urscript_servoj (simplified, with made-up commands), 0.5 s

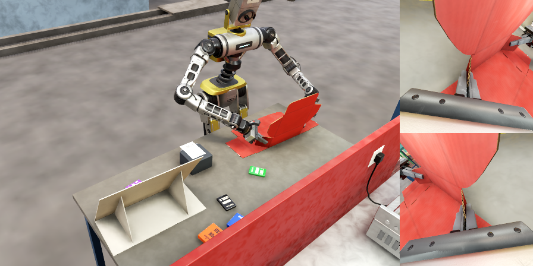R joints 45 53 -76 95 90 -19 -24, 491 -132 51, 46 67 -58, 75 -65 -16, 2. L joints 17 40 -30 93 79 -46 -37, 495 155 51, 44 -68 -58, -76 -63 15, 2. Torso joints 459. Base. Camera 1434 -1241 1117, -65 48 -59, 57 82 3
right: servoj([0.7808, 0.9185, -1.3227, 1.6627, 1.5694, -0.3311, -0.4123])
right: rq_move(250)
left: servoj([0.2973, 0.6924, -0.5272, 1.6203, 1.3860, -0.7989, -0.6424])
left: rq_move(250)
set_torso([0.459])
set_base([0.000, 0.000, 0.0000])

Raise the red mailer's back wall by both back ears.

right: servoj([0.5228, 0.8395, -1.0355, 1.8260, 0.6565, -0.5441, 0.4331])
right: rq_move(255)
left: servoj([0.1984, 0.6525, -0.5117, 1.8037, 0.8673, -0.7536, -0.1088])
left: rq_move(255)
set_base([0.000, 0.000, 0.0003])
